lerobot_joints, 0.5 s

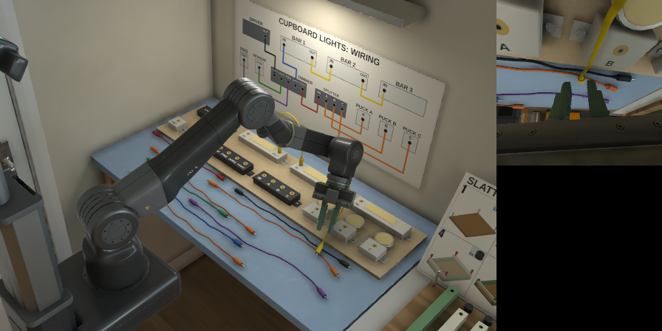R joints 14 71 52 -19 89 -28, 579 -271 55, -56 -19 -81, 33 -94 0, 21. Torso joints 503. Camera -469 -954 1233, 57 54 -61, 69 -72 1
{"j1.pos": 14.4, "j2.pos": 70.5, "j3.pos": 51.6, "j4.pos": -18.9, "j5.pos": 89.2, "j6.pos": -27.9, "grip.pos": 19, "t1.pos": 502.7}

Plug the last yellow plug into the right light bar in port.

{"j1.pos": 16.7, "j2.pos": 72.0, "j3.pos": 55.5, "j4.pos": -19.3, "j5.pos": 86.9, "j6.pos": -24.6, "grip.pos": 19, "t1.pos": 502.7}
